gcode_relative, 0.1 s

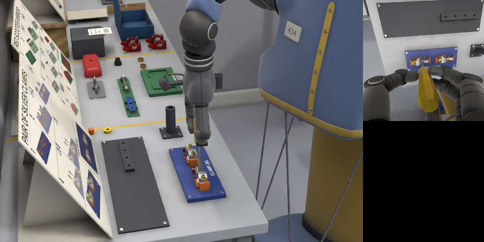R 581 82 135, -5 -5 -100, -54 -84 7, 18, tips 0 -21 158, 15 19 159, -15 20 160. Base. Camera 1287 977 813, -52 -70 -49, -80 60 -2

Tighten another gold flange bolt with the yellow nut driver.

G91 G1 X0.0 Y0.0 Z0.0 A0.1 B0.0 C-11.0 S2.9
